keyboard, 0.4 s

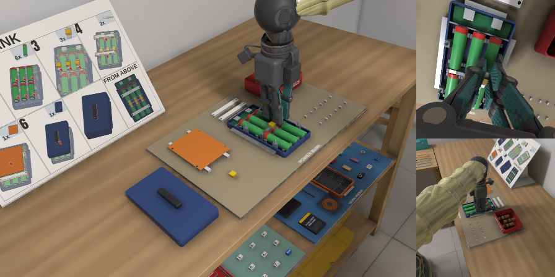R 103 506 683, 0 100 0, 72 0 69, 11. Camera 556, -6 64 77, 100 9 0

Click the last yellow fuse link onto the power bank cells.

> r4 z15
